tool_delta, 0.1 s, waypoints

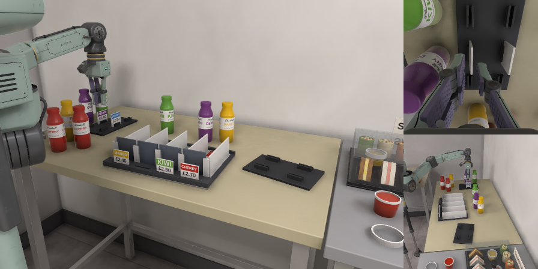R -385 290 1174, 0 100 0, 89 0 -45, 16. Base. Camera 1241, 0 34 94, 100 -1 0

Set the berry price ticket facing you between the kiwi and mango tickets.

R500499527500500501500 B500500500
